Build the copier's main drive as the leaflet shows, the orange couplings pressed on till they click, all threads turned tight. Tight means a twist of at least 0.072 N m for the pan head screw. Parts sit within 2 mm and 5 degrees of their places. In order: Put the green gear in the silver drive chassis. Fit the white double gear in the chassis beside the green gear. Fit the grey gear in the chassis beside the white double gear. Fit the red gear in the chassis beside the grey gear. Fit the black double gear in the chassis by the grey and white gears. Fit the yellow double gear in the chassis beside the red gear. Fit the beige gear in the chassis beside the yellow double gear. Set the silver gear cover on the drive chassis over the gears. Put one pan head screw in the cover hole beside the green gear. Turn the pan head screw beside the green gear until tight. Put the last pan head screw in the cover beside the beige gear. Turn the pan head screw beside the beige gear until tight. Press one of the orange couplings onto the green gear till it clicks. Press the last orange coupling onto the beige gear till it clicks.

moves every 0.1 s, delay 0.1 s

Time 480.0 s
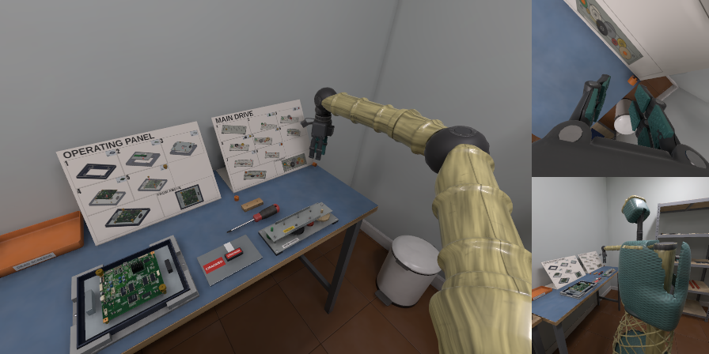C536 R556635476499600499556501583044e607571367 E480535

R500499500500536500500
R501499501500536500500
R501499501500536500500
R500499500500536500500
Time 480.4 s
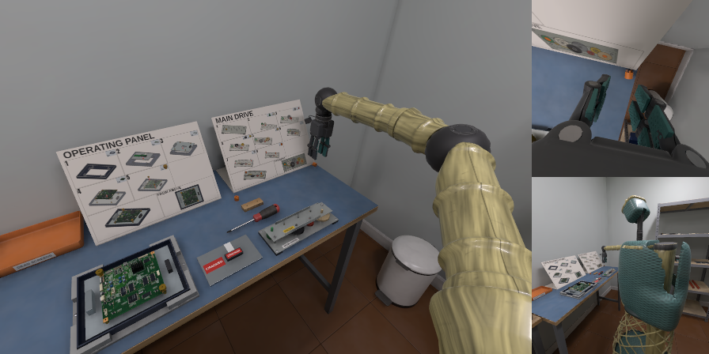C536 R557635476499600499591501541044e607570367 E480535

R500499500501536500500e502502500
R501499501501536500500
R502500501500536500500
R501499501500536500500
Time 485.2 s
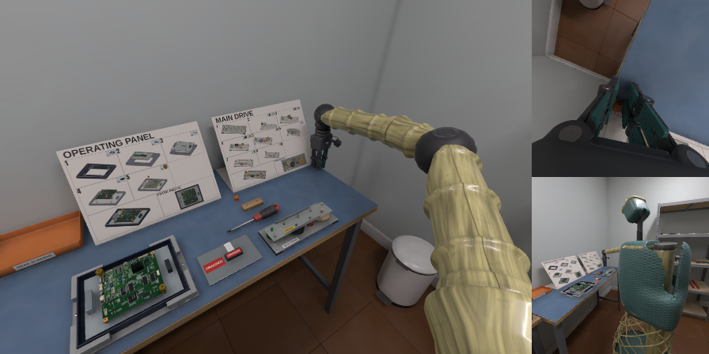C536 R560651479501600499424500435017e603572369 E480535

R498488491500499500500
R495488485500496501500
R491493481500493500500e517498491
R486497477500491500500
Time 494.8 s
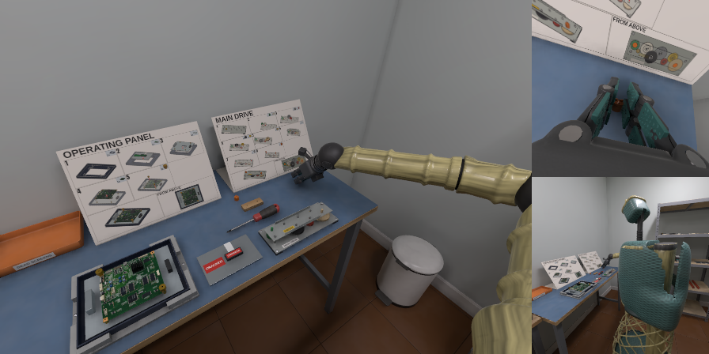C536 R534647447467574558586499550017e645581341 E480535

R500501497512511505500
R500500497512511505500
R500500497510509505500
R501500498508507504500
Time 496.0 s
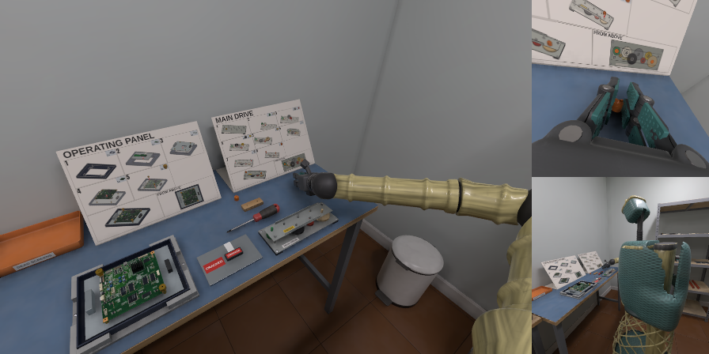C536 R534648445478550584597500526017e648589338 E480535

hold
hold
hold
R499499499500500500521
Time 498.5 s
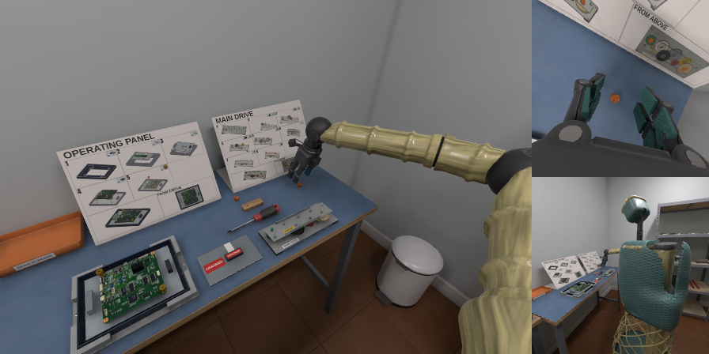C536 R534641445485595527573492568060e634575350 E480535

R499498500488490491500
R499499499488490491500
R499499499491491492500
R500500499493494494500
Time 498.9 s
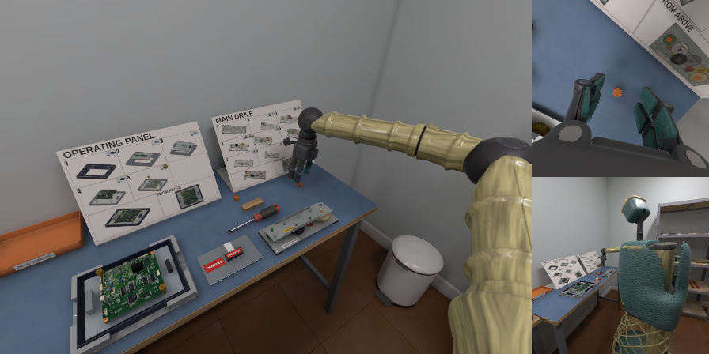C536 R534640445494600508560497580060e625572357 E480535

R499499500494495496500
R499499500495495496500
R499499499497497497500
hold
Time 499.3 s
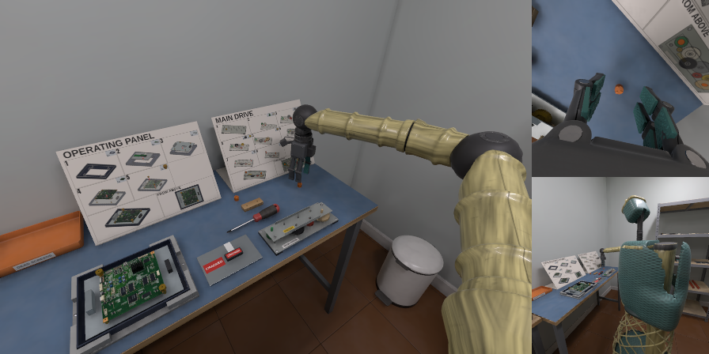C536 R533640445500600499553501585060e619571361 E480535

hold
hold
hold
hold
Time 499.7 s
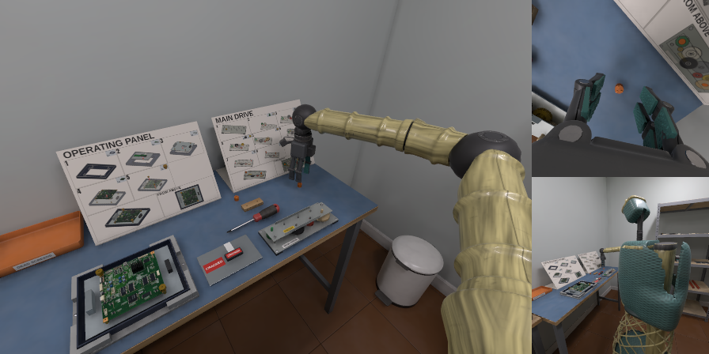C536 R534640445501600499554501584060e618571361 E480535

R501505498500500500468
R503511497
R503516497
R503518497
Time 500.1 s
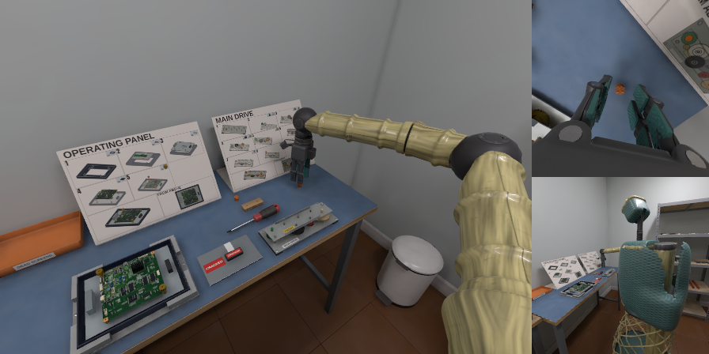C536 R534644444501600499553501585029e619572361 E480535

R501516498
R500511499
hold
hold
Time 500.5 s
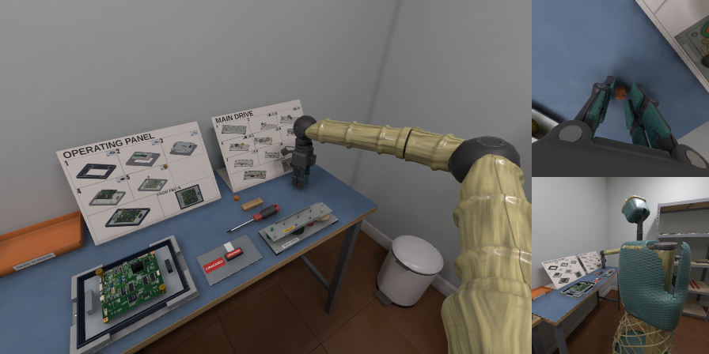C536 R535650444501600499553501584028e619574361 E480535

R499499499500500500472
hold
hold
hold
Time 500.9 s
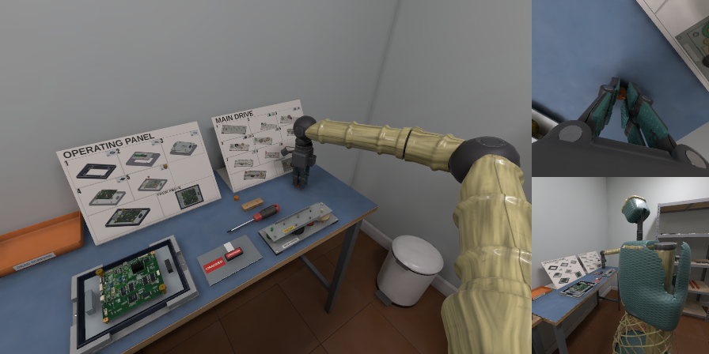C536 R535650444501600499554501584014e619574361 E480535

hold
hold
R500491500e502502499
R500482500e502496498
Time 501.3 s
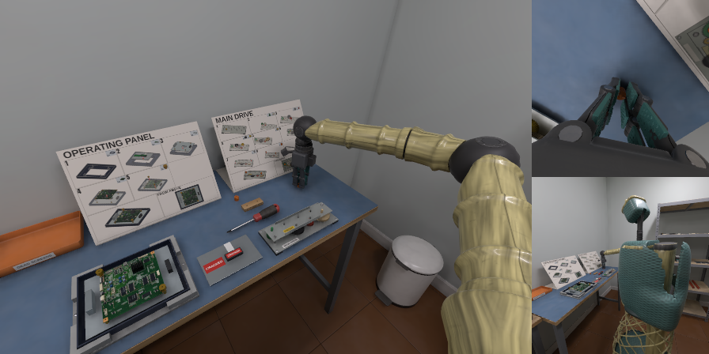C536 R535650444501600499553501585014e619574361 E480535

R500469498e502490498
R497459495
R492459483500497500500
R486469470500495499500
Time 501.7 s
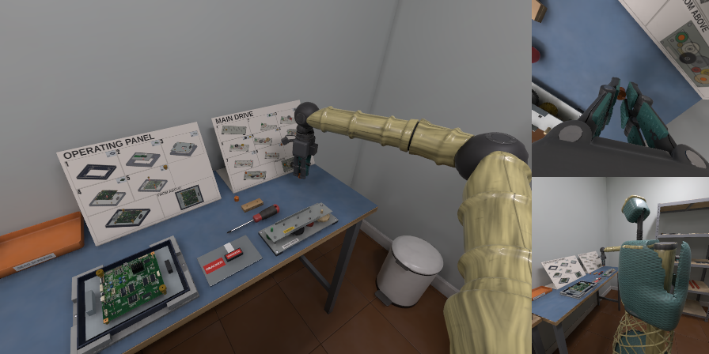C536 R534636442500600499553501585014e621571360 E480535

R482482461500493500500
R480494455499491500500
R480500453499491500500
R479500453499491500500
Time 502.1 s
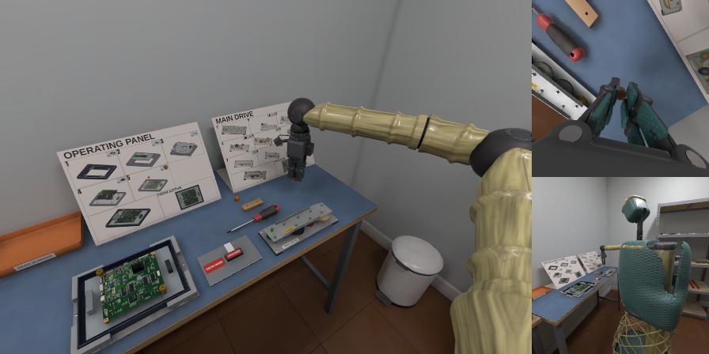C536 R527629424501600500543500590014e625567356 E480535

R478500452499491500500e504501497
R478501452499491500500e503502498
R479501452499491500500e500502500
R479500453499491500500
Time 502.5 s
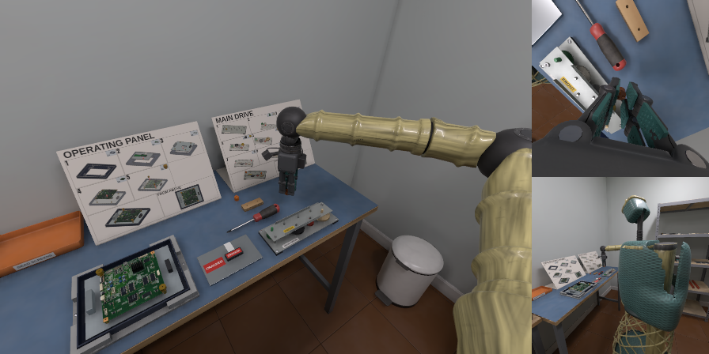C536 R518628404501600500530499595014e627566355 E480535

R479501454499491500500
R480501456498492500500
R483501462498493500500
R487502470499494500500
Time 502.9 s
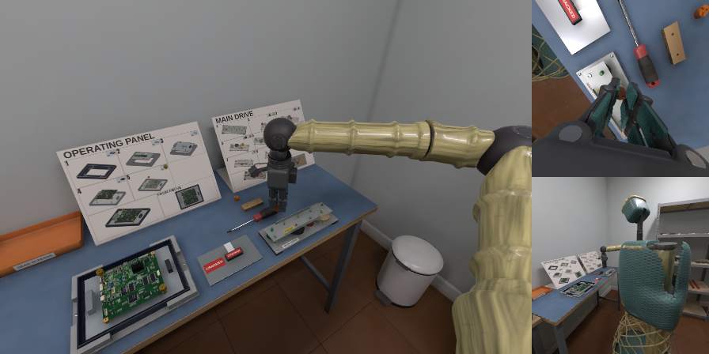C536 R509628384501600500518500598014e626565356 E480535

R491504480499496500500
R493507487499498501500
R496511493500499501500
R498514497
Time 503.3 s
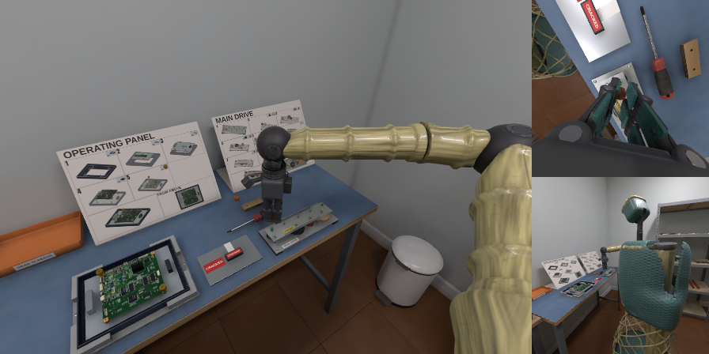C536 R506631376501600499513501599014e624565357 E480535

R499513498
R499510499
R500506500
hold
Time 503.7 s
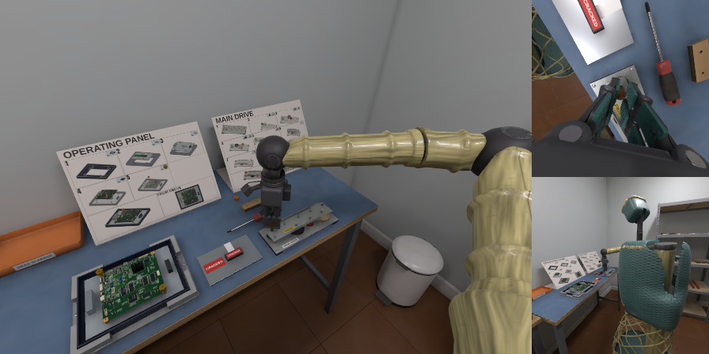C536 R505636376501600499512501599014e623567357 E480535

hold
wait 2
R499502500
R500504500e498504501
R500505500e499506501
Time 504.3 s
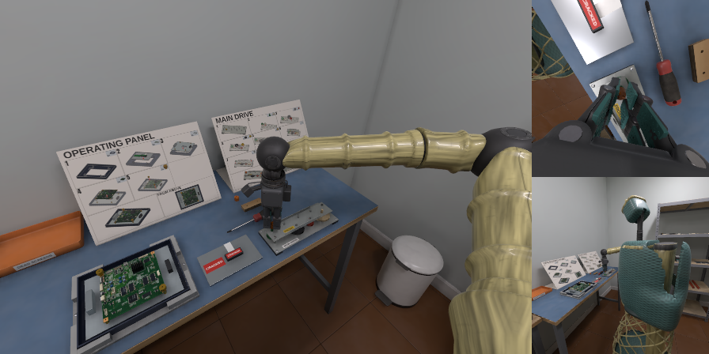C536 R505637376501600499512501599014e623567357 E480535

R500505500
hold
R499502499
hold
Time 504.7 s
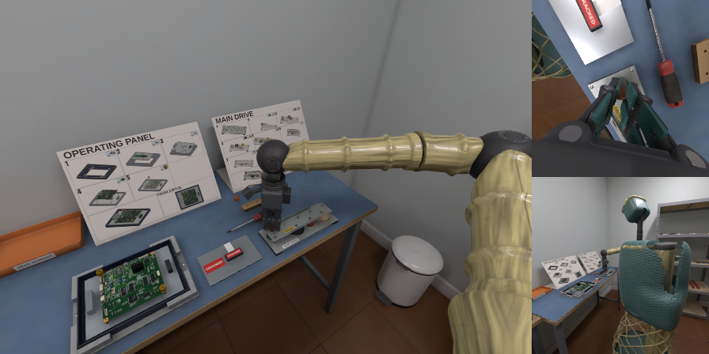C536 R506638376501600499512501599014e624569358 E480535

hold
hold
R500505499
R500509499
R499511500
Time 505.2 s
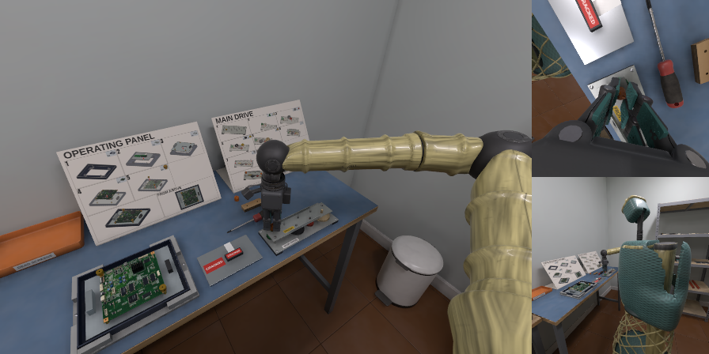C536 R506639376501600500512500599014e624569358 E480535

R499513500
hold
hold
hold
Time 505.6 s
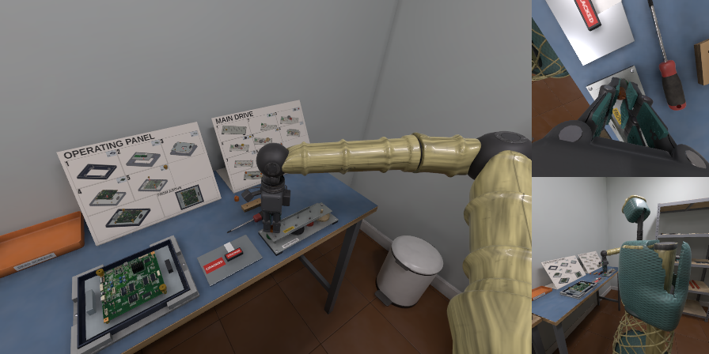C536 R505641377501600500512500599014e623570358 E480535

R500505499
R500502499
R500499499
R499497500
R499497500
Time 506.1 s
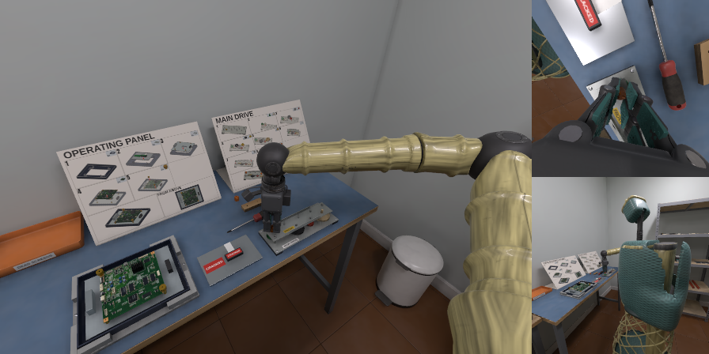C536 R506640376501600499512501599014e624569358 E480535

R499497499
hold
hold
R500499499
R500500499500500500510
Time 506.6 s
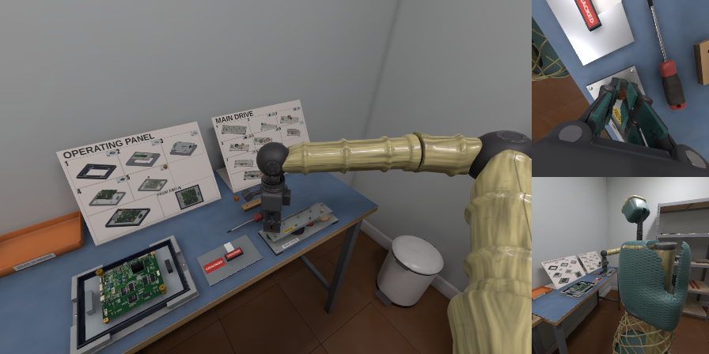C536 R506640376501600499512501599014e623569358 E480535

R499500499499500499508
R499500500
R500500500500500500500
hold
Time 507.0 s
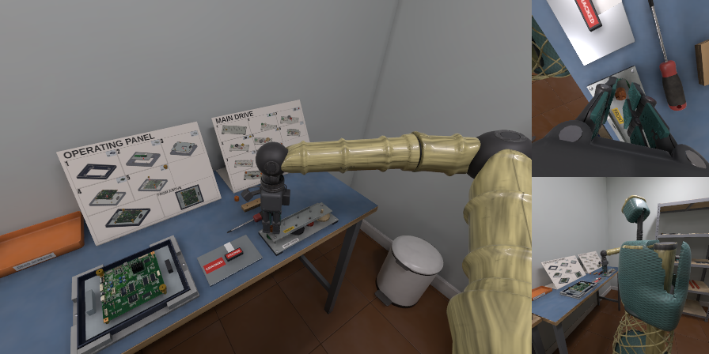C536 R505640376501600498512501599022e623569358 E480535

R500500500
hold
hold
hold
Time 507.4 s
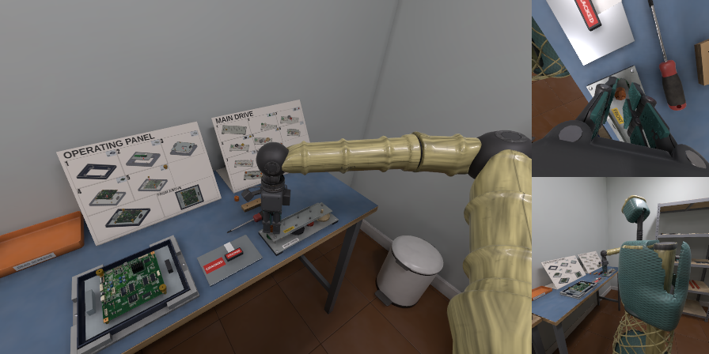C536 R506640376501600499512501599022e623569358 E480535

R499491500
R497482503500499500538
R490476513500497500500
R481476524500495500500e481492511
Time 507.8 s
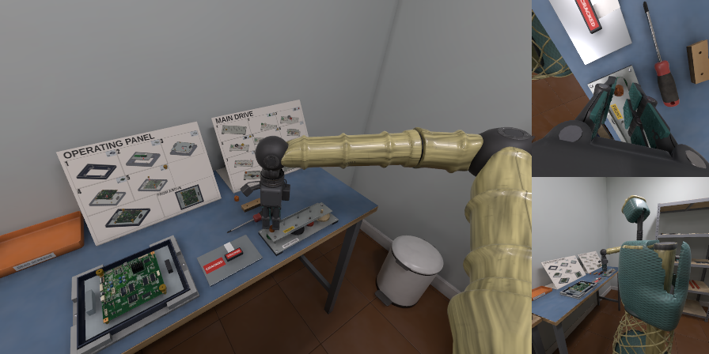C536 R505635378501600499511501599032e623567358 E480535

R473485534500494500500e470496517
R469495540500493500500e466498519
R468499542501492500500e463498519
R468500542501492500500e462499518
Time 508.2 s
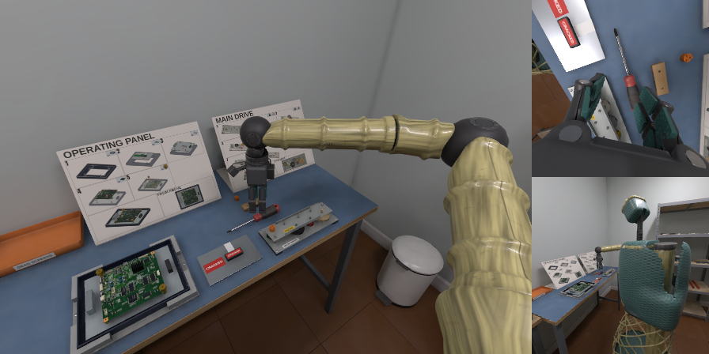C536 R493630393501600498501502600060e611565364 E480535

R468500542501492500500e461501517
R469500542501492500500
R472501537501493501500
R477502530501494501500
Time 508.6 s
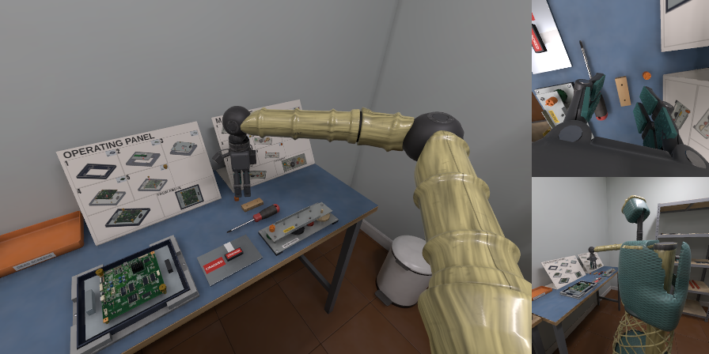C536 R479630411502600498489502599060e594565372 E480535

R483504522501495500500
R488506515501496500500
R492510510
R495512506
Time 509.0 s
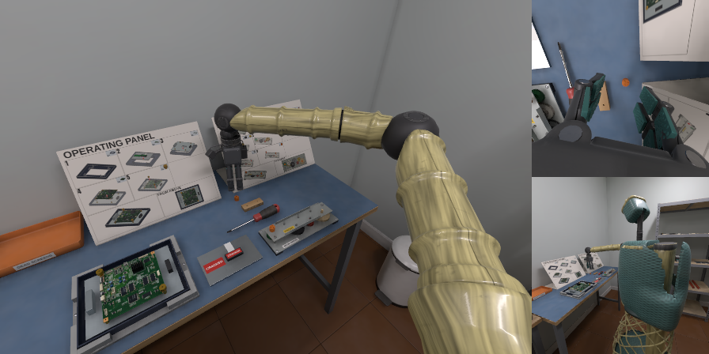C536 R472632420501600498482502598060e583565375 E480535

R497513503
R499514502
R500514501
R500512500
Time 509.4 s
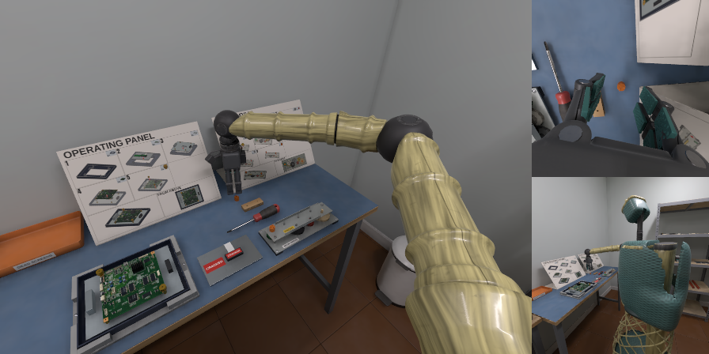C536 R471638422501600498482502598060e581568376 E480535

hold
R500501499
hold
hold
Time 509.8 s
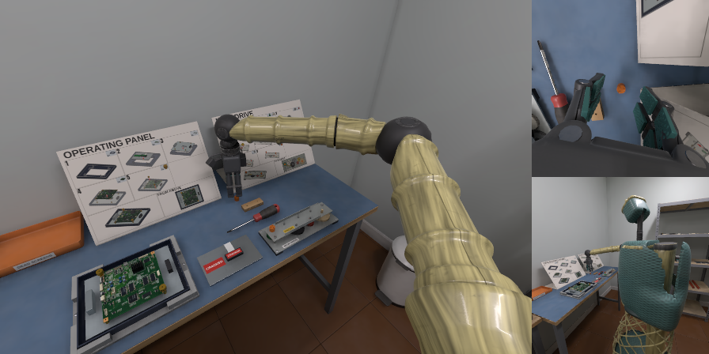C536 R471640422501600499482502598060e581569376 E480535

hold
R499500500
hold
hold
R500500500
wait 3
R501505501500500500468e502506500
R503511501
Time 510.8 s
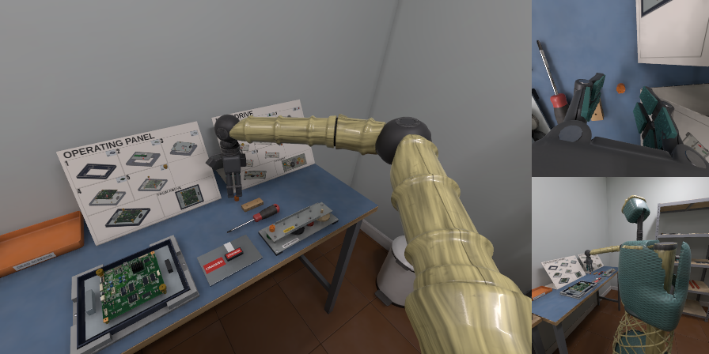C536 R471641422501600499482502598060e581569376 E480535

R503517501
R502518501
R501515501
R500510500
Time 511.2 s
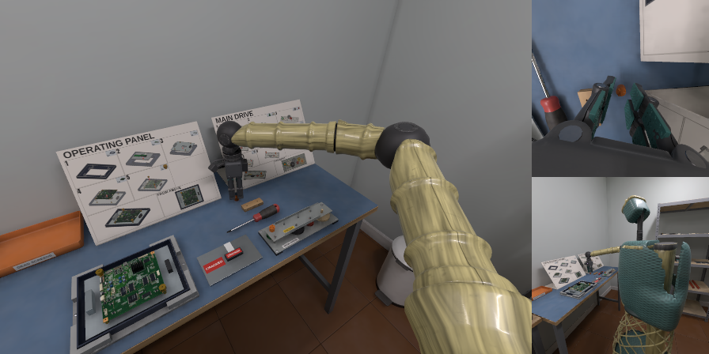C536 R472647422501600498482502598028e582573376 E480535

R500505500
hold
hold
R500500499501500500472
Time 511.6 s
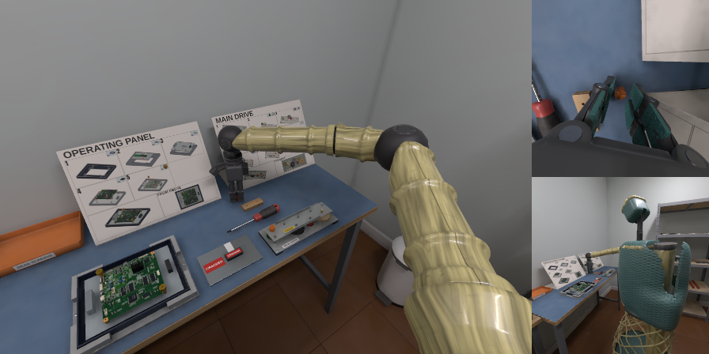C536 R473650423501600499482502598028e582574377 E480535

hold
R499499500500500500500
R499500500
hold
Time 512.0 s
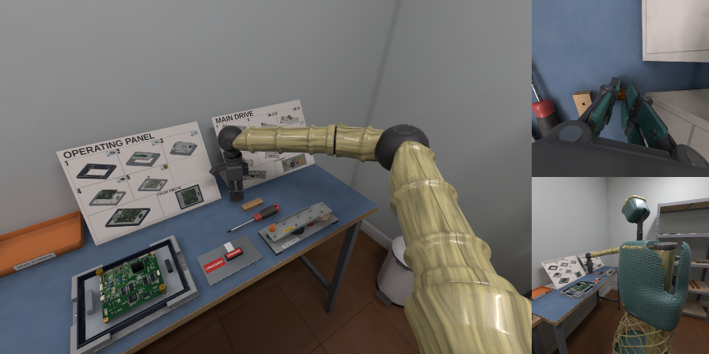C536 R473650423501600499482501598014e582574377 E480535

hold
hold
hold
R500491500
R500481499
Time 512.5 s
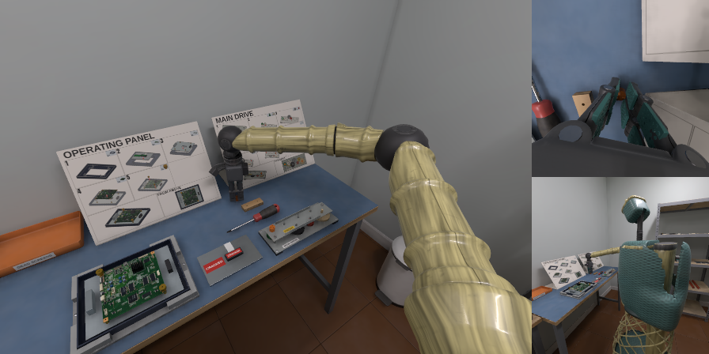C536 R473650423501600499482501598014e582574376 E480535

R501467498
R505457497e506484497
R518460493500502500500
R533471488499504500500
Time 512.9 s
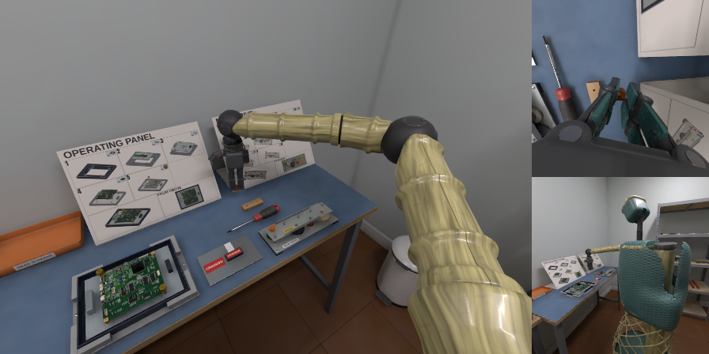C536 R475635422501600499483501599014e584568376 E480535

R544484485499505500500
R548495483500506499500
R549501482499506499500
R550500482499506500500
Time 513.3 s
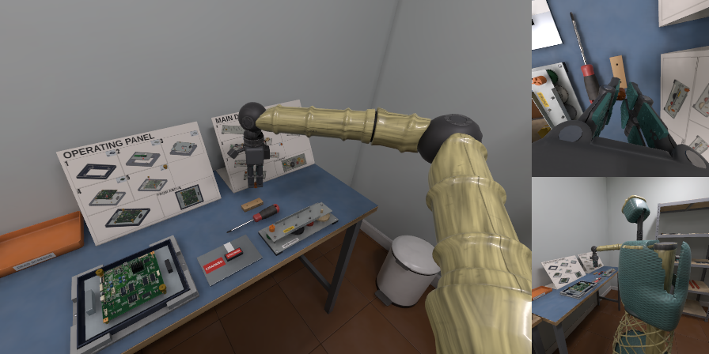C536 R494629415501600500491500600014e601565369 E480535

R551501483499506500500e546507476
R551501482499506499500e545508474
R550501482499506499500e543506472
R549501482500505499500e542506470
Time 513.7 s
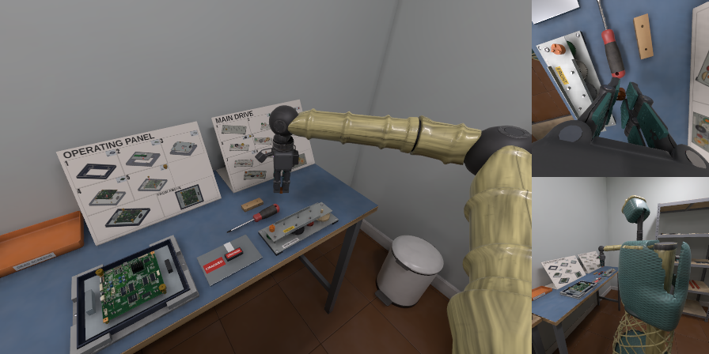C536 R516629408501600499500501600014e622567358 E480535

R549501482500505499500e540508469
R548500483499506500500
R542501485499505500500
R534501487499504499500
